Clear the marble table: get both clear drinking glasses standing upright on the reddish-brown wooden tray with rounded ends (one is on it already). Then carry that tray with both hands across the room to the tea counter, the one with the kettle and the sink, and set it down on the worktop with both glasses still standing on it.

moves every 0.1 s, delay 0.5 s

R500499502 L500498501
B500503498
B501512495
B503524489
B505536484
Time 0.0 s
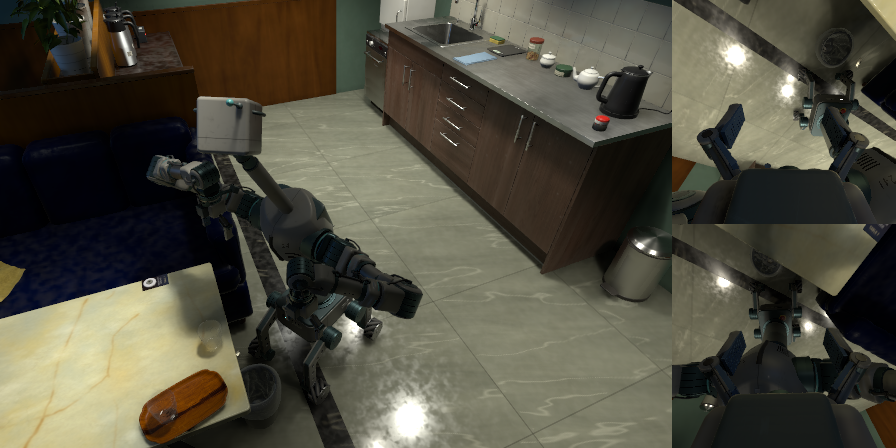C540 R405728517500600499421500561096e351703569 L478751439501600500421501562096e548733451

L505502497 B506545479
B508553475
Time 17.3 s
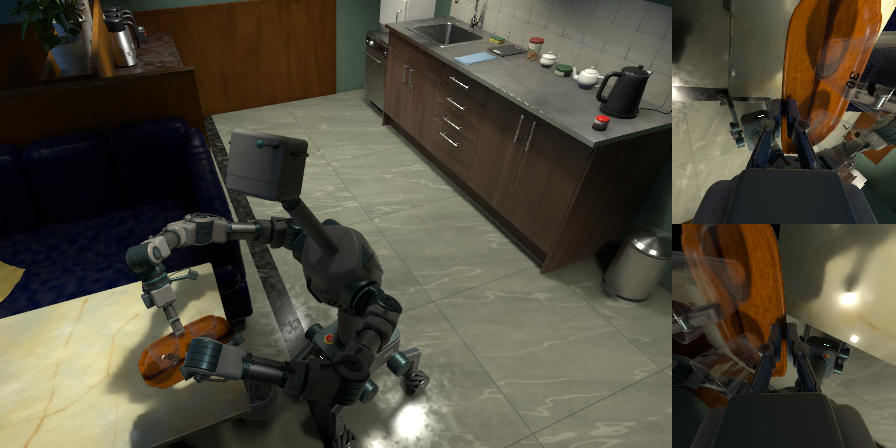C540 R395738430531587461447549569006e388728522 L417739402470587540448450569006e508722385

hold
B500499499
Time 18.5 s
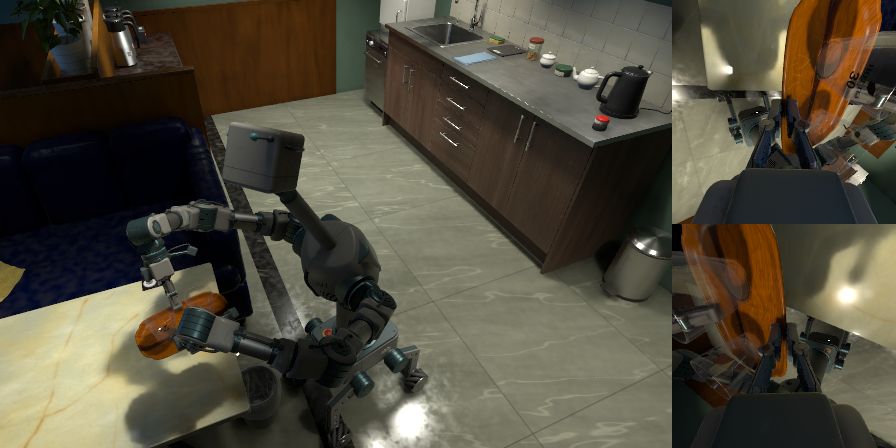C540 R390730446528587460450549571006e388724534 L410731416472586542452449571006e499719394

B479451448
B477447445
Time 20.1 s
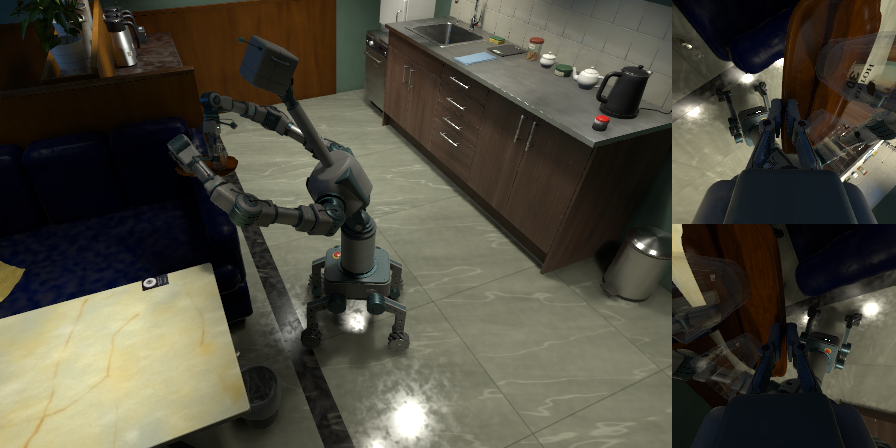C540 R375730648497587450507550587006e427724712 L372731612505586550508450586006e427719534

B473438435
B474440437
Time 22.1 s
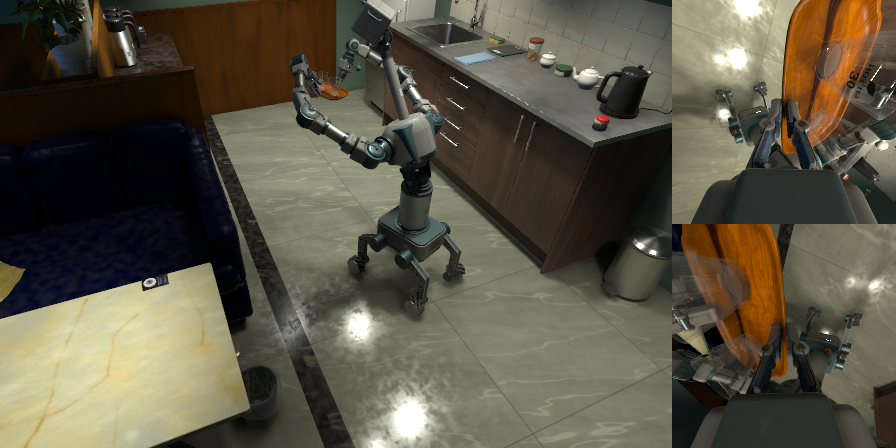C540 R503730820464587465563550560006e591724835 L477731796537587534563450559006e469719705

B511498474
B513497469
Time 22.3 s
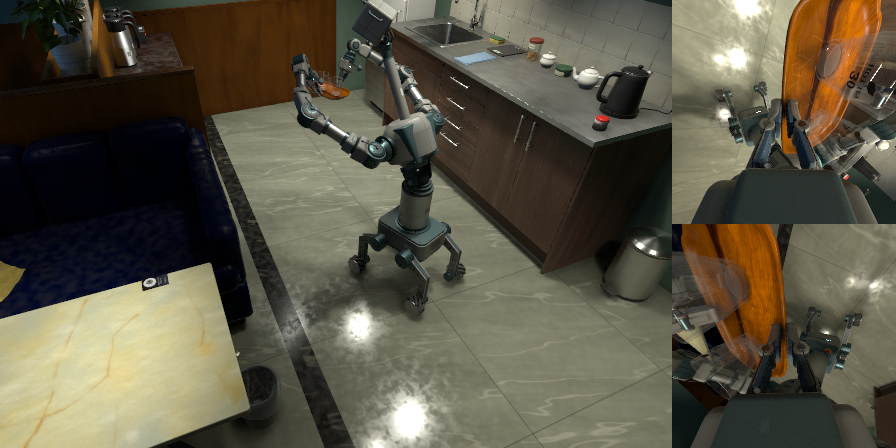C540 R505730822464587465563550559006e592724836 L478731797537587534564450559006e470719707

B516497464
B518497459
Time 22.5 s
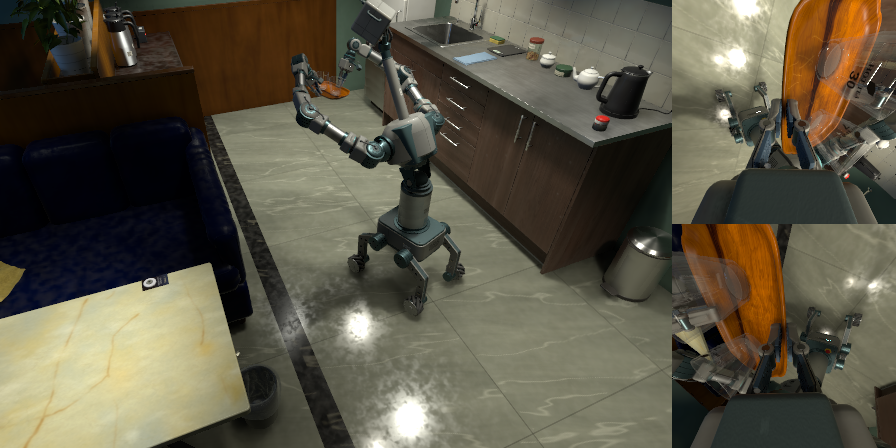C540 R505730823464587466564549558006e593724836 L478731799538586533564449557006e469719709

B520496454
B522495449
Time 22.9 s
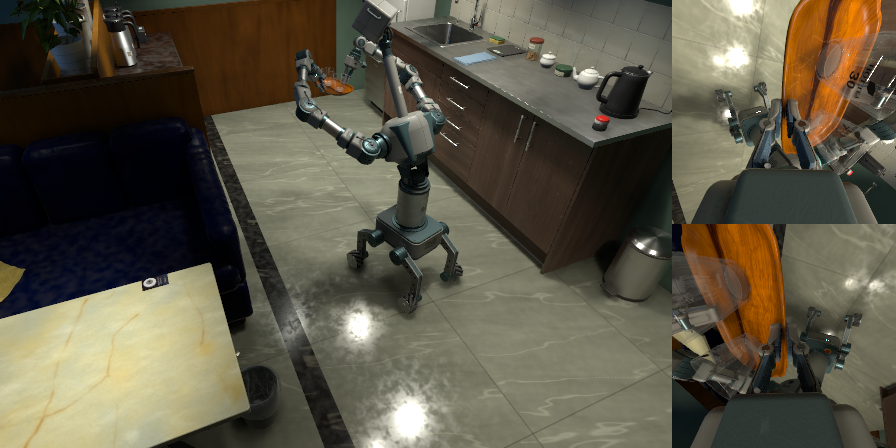C540 R513730836461587469569549553006e601724841 L484731814541586530569450552006e468719723

B527494436
B529493433
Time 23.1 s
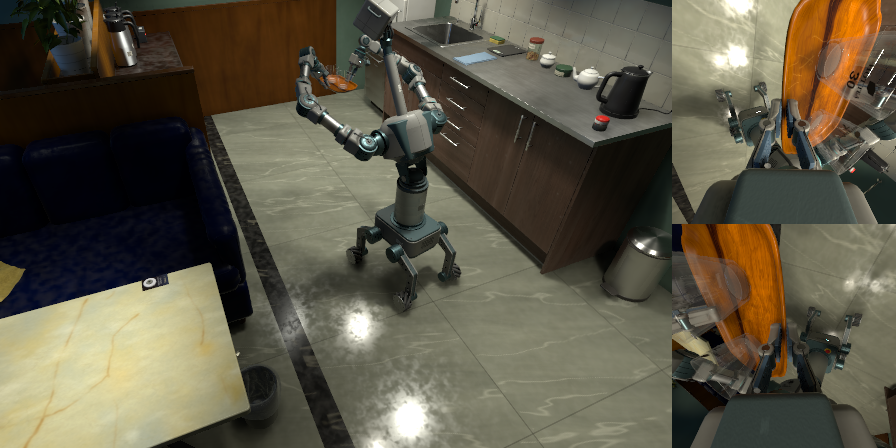C540 R518730843460587471571549549006e607724844 L488731823542586528572450548006e467719735

B530492430
B531492426
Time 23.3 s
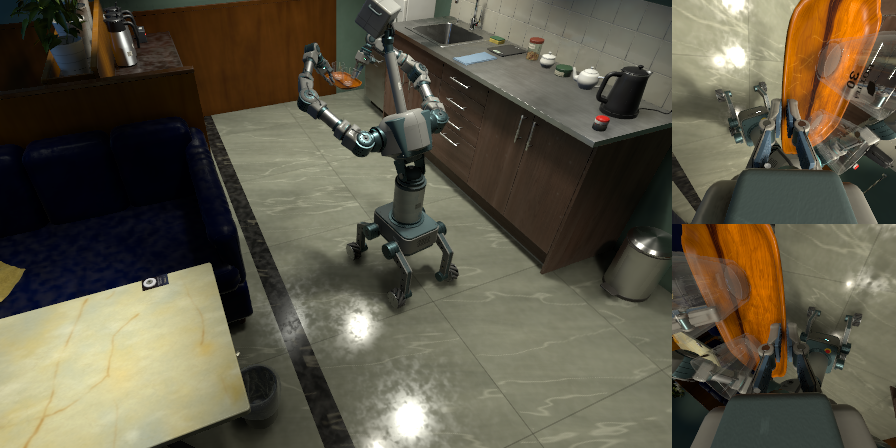C540 R529730856457587476576549542006e616724848 L497731839545586524576450541006e467719750

B532492423
B533492421
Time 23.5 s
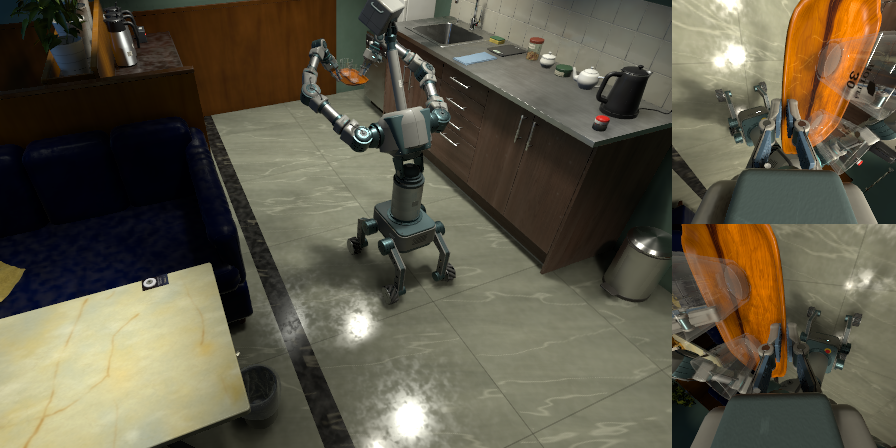C540 R537730865456587478579549537006e626724851 L504731850546586520579450536006e469719767

B534491419
B536491417
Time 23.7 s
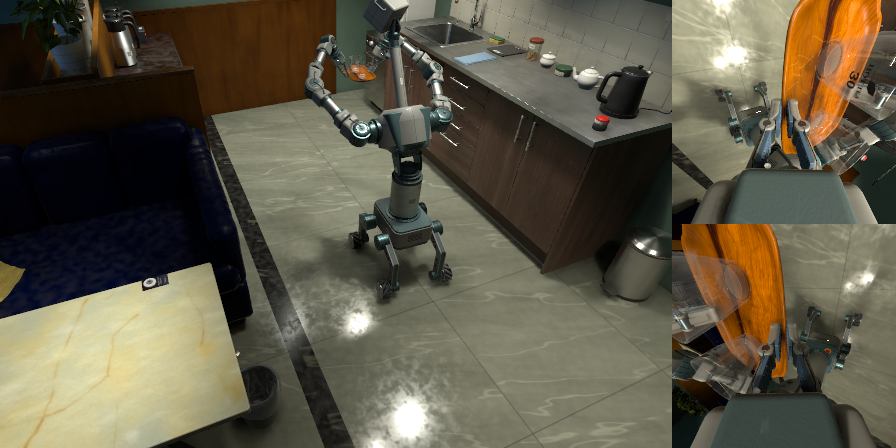C540 R550730876454587483582549529006e637724854 L516731864548586516582450528006e473719786

B536491416
B536490415
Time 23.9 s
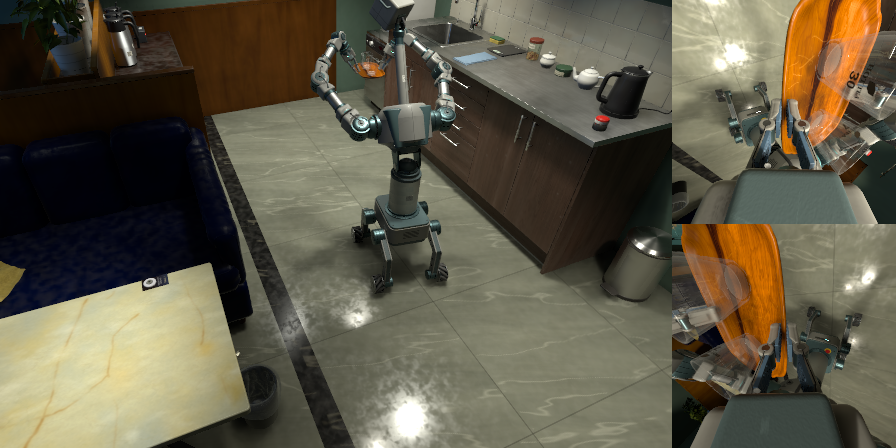C540 R571730890452587490585549517006e651724855 L535731883550586509585450516006e479719806

B536490415
B536491414
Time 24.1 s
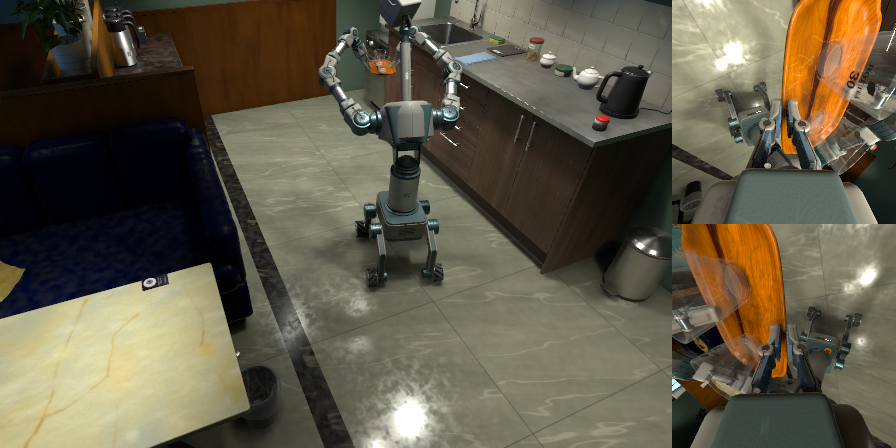C540 R590730899451587496587550506006e665724855 L554731897550586503586450505006e489719827

B536491414
B536490415
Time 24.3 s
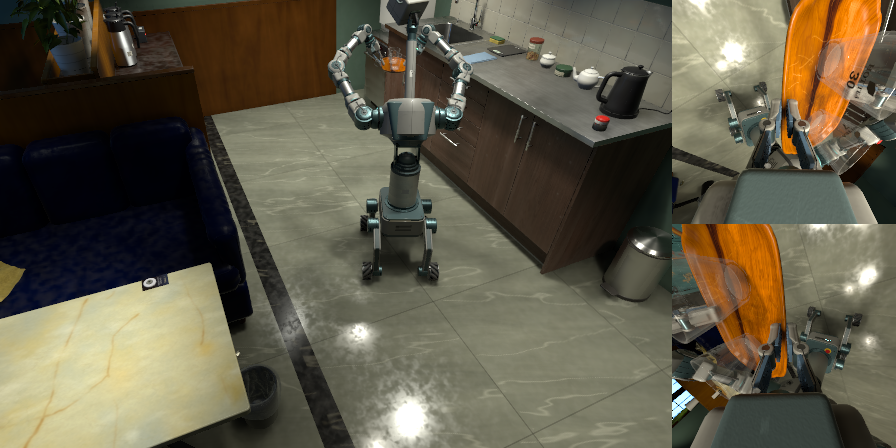C540 R611730906451587502587549495006e679724853 L575731909550586496586450494006e501719847

B535491416
B535491417
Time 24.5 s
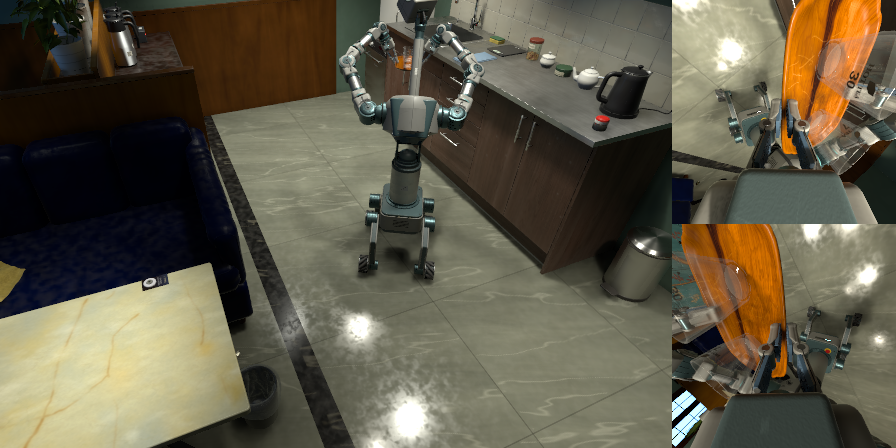C540 R633730911451587508585549484006e694725849 L598731918549586490585450483006e517719867

B534491420
B534491421
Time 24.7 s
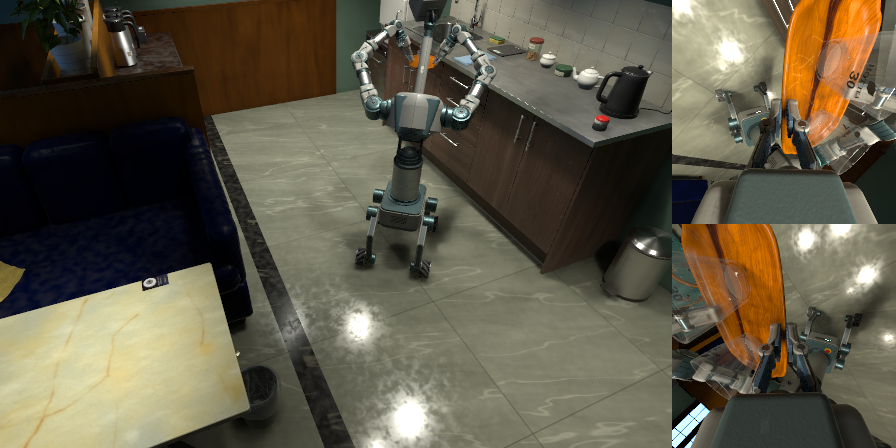C540 R650730912452587513583550476006e708724843 L616731923548586485583450475006e535719884

B533492423
B531492426
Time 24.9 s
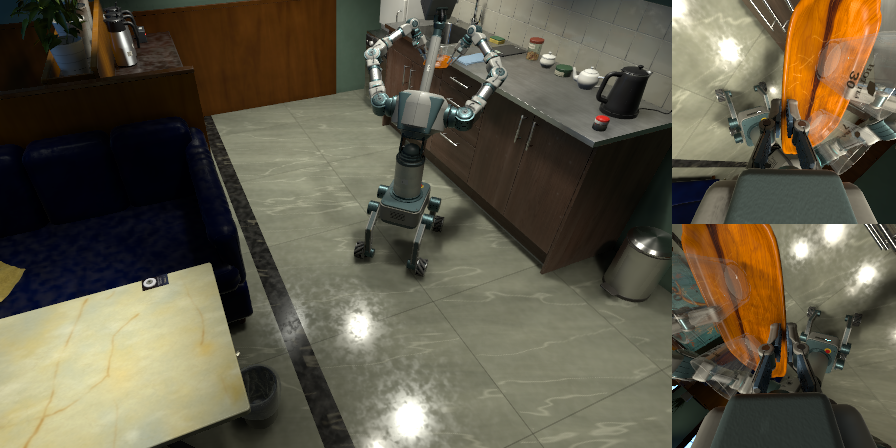C540 R678730911455587521578549462006e721724836 L646731927545586477578450462006e554719898

B529493429
B529493432
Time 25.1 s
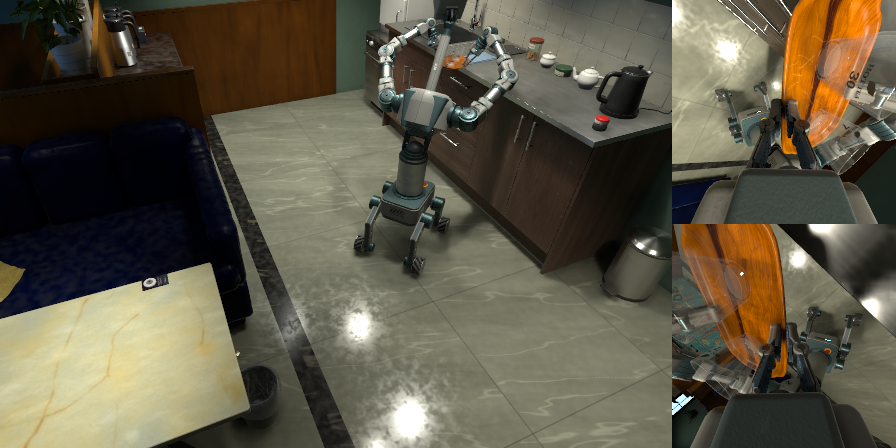C540 R700730907458587526573550453006e733724827 L670731927542586472572450453006e575719910

B527494436
B525494440
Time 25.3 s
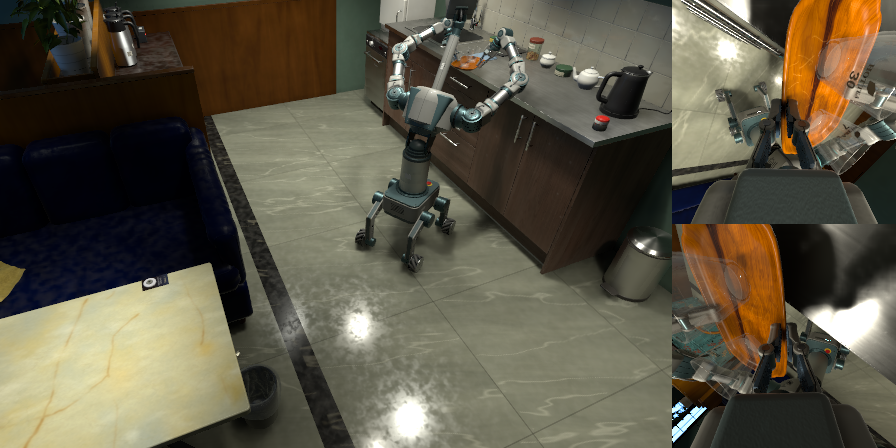C540 R720730900461587531567550444006e743724817 L692731924538586467566450444006e597719919

B523494445
B522495449
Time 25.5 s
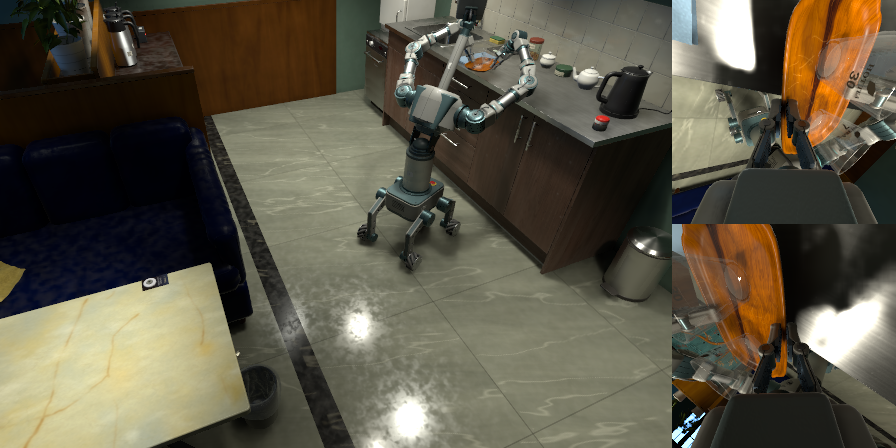C540 R738730892465587535560550437006e752724807 L713731919534586463559450437006e618719924

B520496454
B518496458
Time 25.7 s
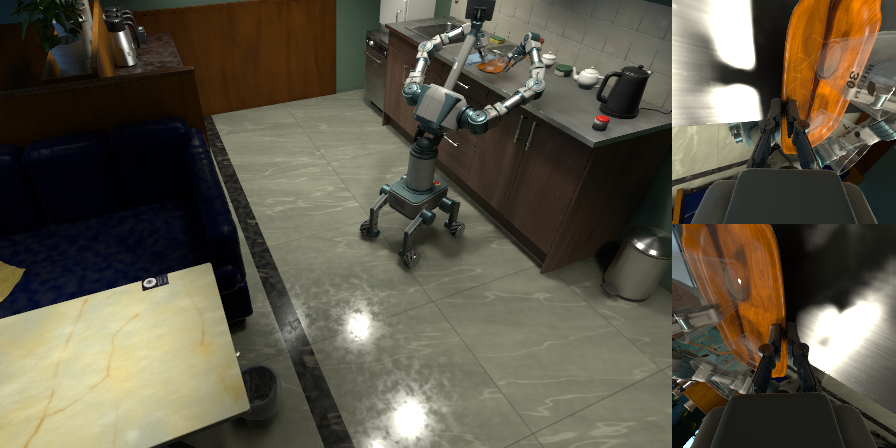C540 R753730883469587539554550432006e758724796 L731731912530586460553450431006e637719927

B516496463
B513497469
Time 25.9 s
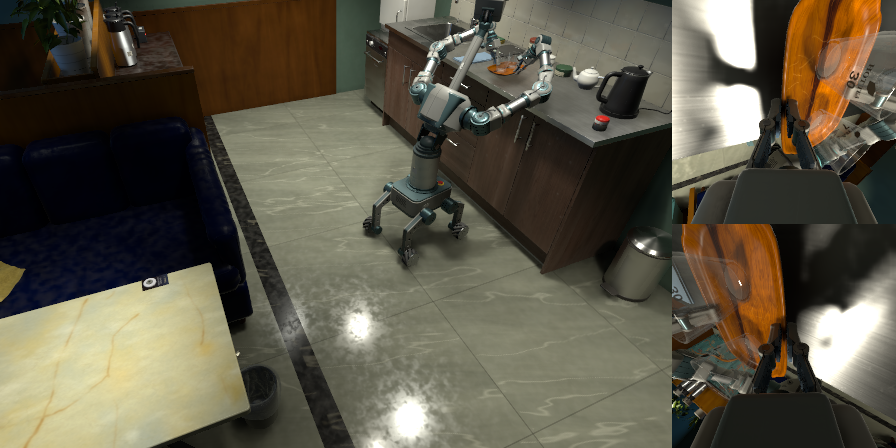C540 R765730874472587541547550427006e763724787 L746731905526586457546450427006e655719928

B511498474
B509499480
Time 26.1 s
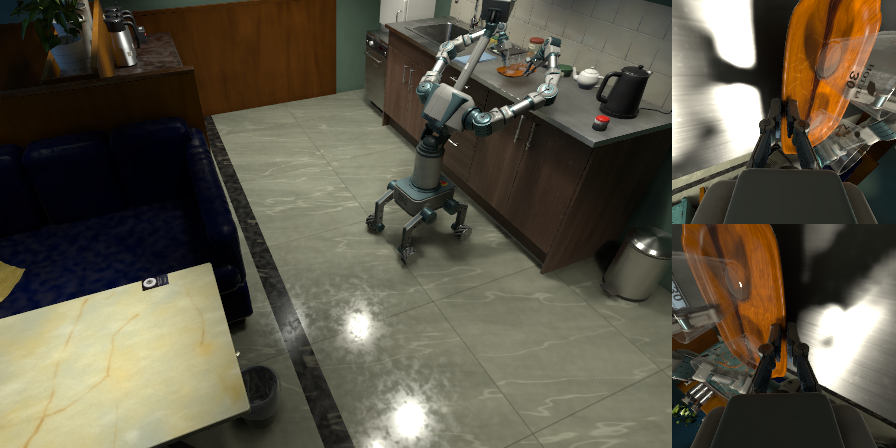C540 R775730865476587543542550424006e767724778 L758731897523586455541450424006e670719928

B506499485
B503499491
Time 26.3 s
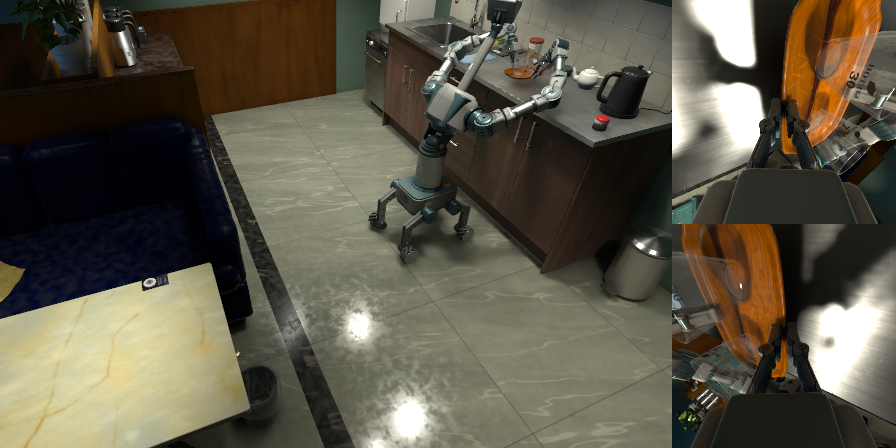C540 R783730858478587545537550421006e769724771 L768731891520586454536450421006e682719927

hold
hold
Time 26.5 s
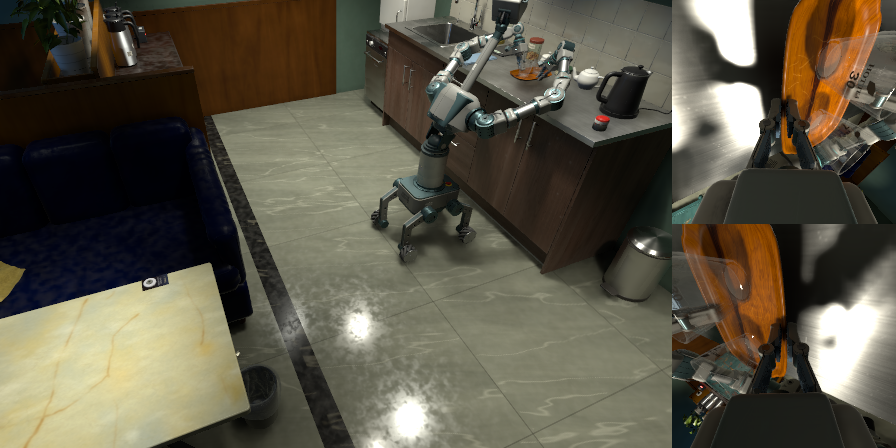C540 R788730852480587546533550420006e771724765 L775731885518587453532450420006e692719925

hold
hold
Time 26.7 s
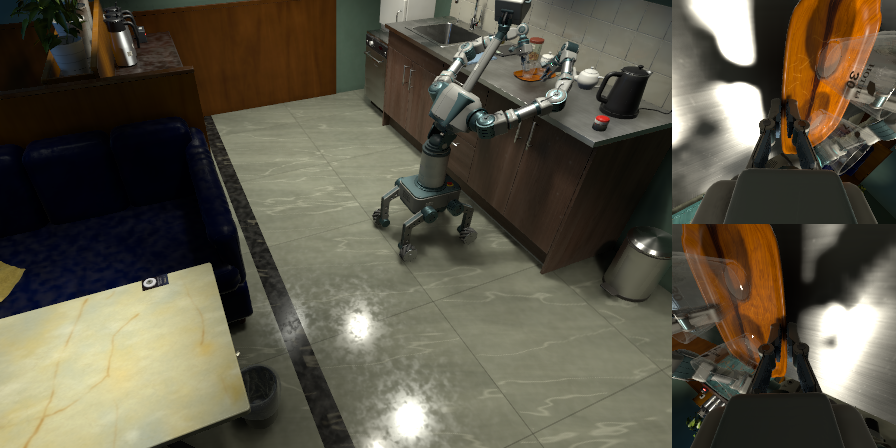C540 R791730848482587546531550419006e771724762 L779731882517587453530450419006e698719924

hold
hold
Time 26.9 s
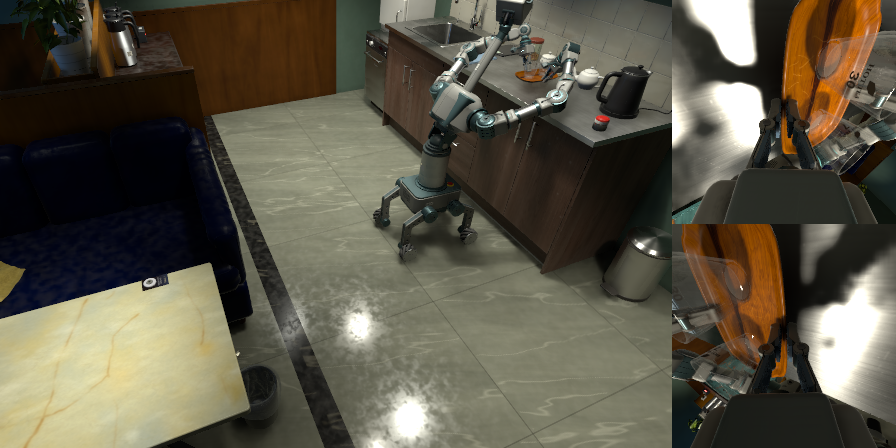C540 R792730846482587546530550419006e772724760 L780731881516586453529450419006e700719923

R496502498500500500500 L496502498500500500500
R494506497 L494506497
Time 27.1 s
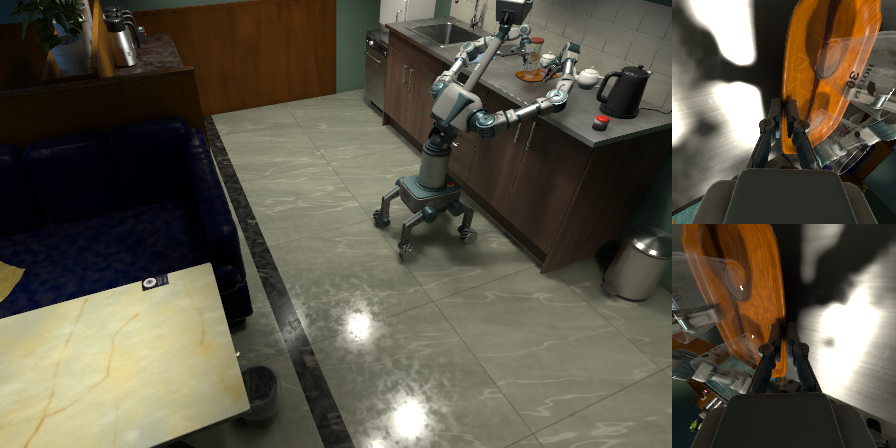C540 R792730846482587546530550419006e772724760 L780731881517586453529450419006e701719923

R491511496 L491511496
R488514495 L489514494
R489515495 L489515494
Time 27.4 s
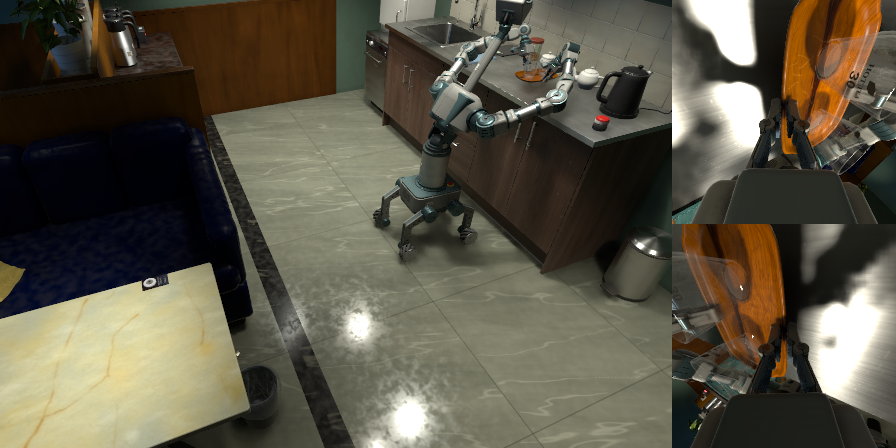C540 R792730847482587546530550419006e772724760 L780731881517586452529450419006e700719923

R491514496 L492513495
R495510498 L495510497
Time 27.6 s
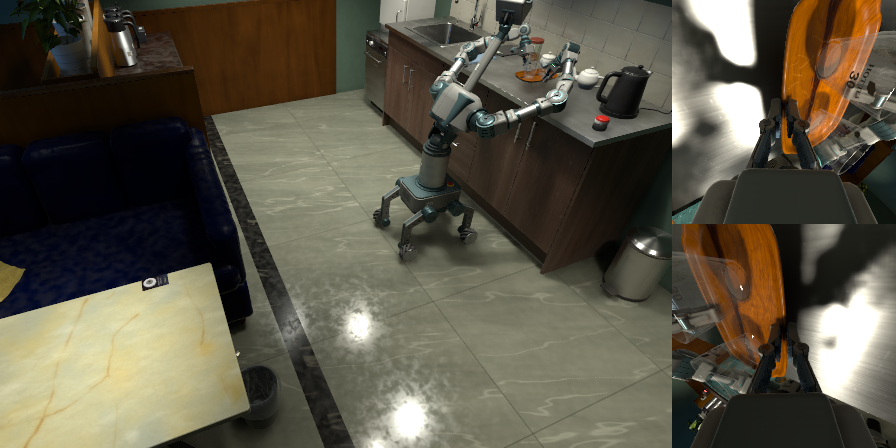C540 R792730846482587546530550419006e772725759 L780732881517586452529449419006e700720924

R497507499 L498507498
R498504499 L499504499
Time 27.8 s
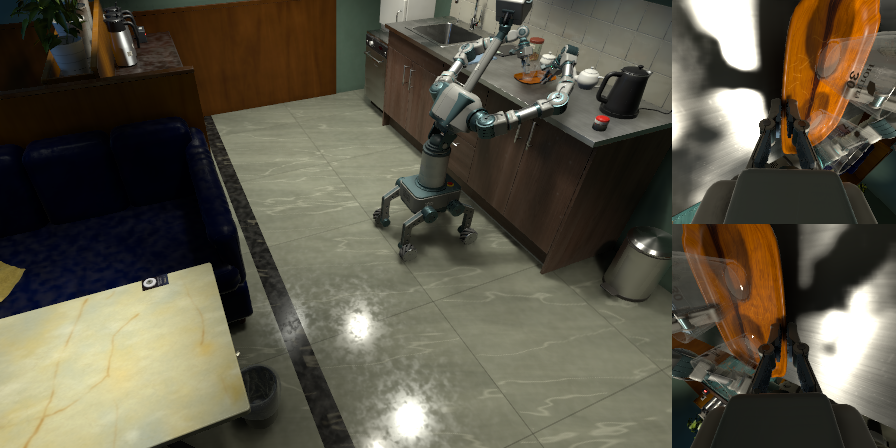C540 R790734846482587547530550419006e773727757 L778735880517586452529449419006e698721926

R498502499 L499502499
hold
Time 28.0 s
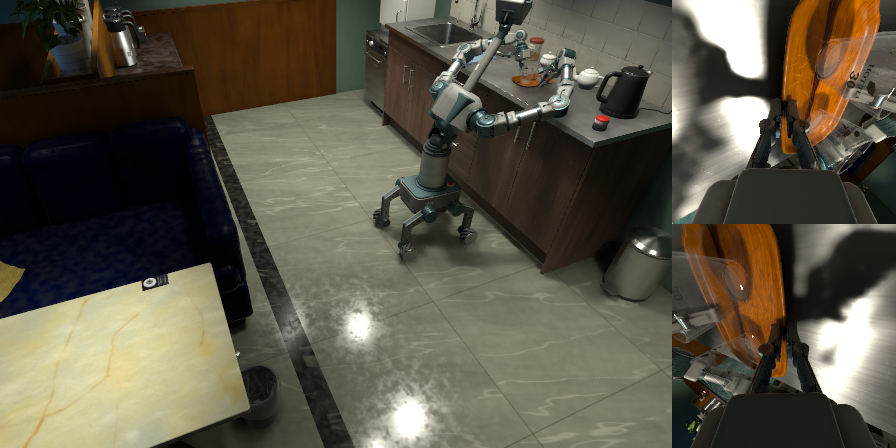C540 R788737845482587547530550419006e774730754 L776739879517586452529449419006e696723929

hold
R499501499499500500520 L499499498501500500520
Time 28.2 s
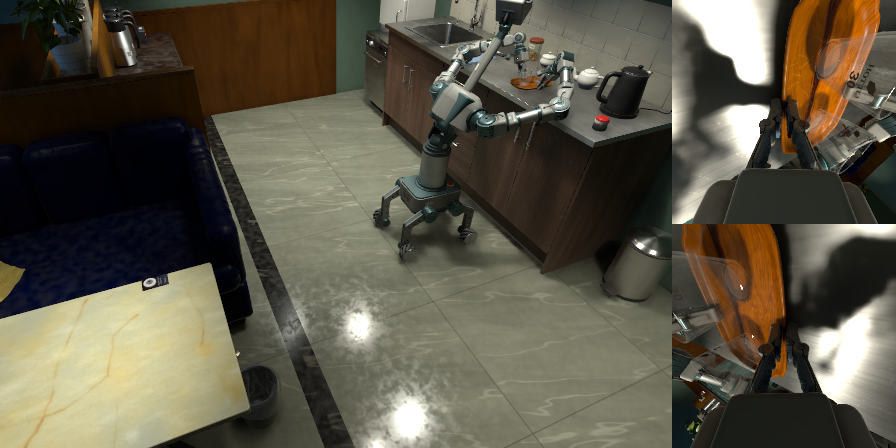C540 R787740845482587547530550419006e774731752 L775741879517586452529449419006e696725930

R499500499
hold
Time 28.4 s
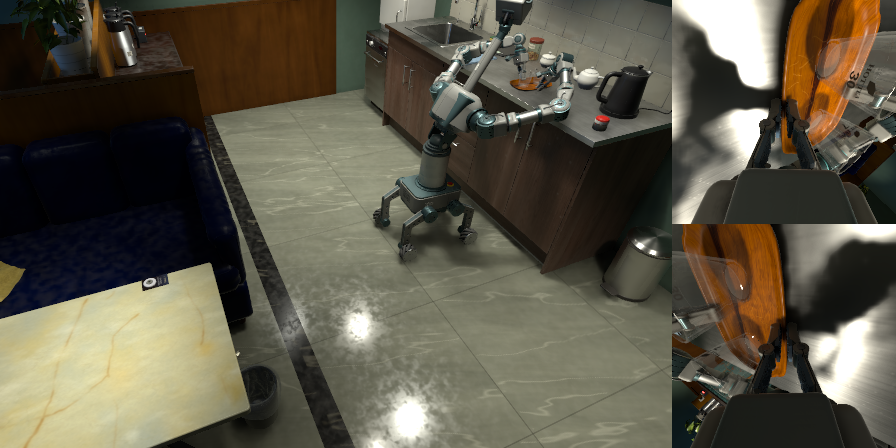C540 R787742845482586547530550419006e775732751 L775743879517586452529449419006e695726931

hold
hold
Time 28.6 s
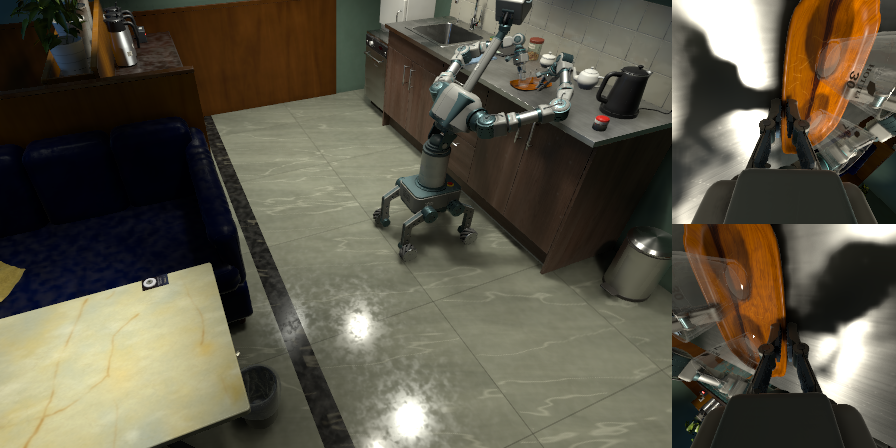C540 R787742845482586547530550419006e775732751 L775743879517586451529449419006e695726931

hold
L500499500
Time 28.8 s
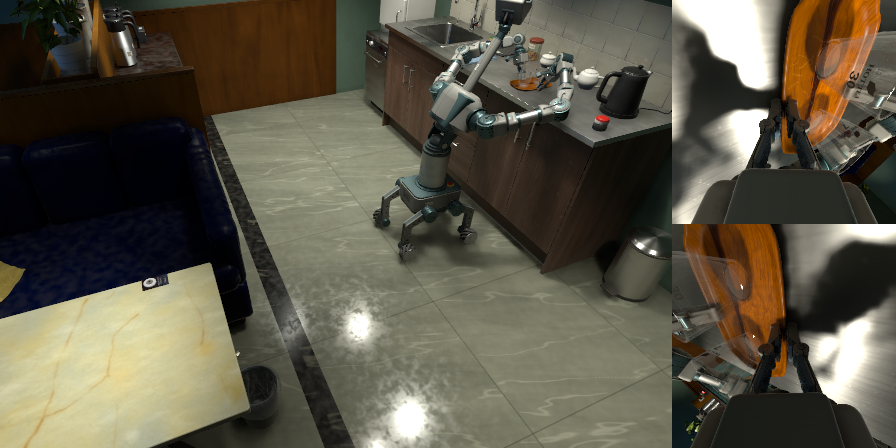C540 R787742845482586547530550419006e775732751 L775743879517586451529449419006e695726931

R499498499 L500498500
R499497499 L500497500
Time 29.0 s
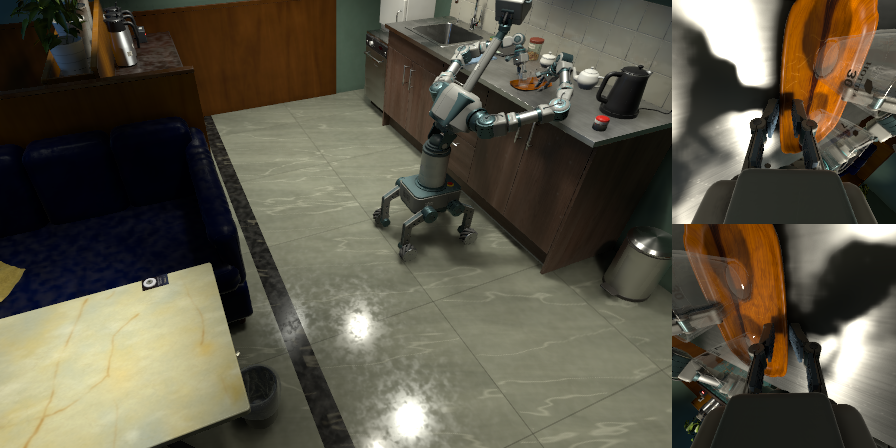C540 R787742845482586547530550419024e775732752 L775743878517586452529449419025e696726931

R500495499 L499495500
R500491497 L498492502
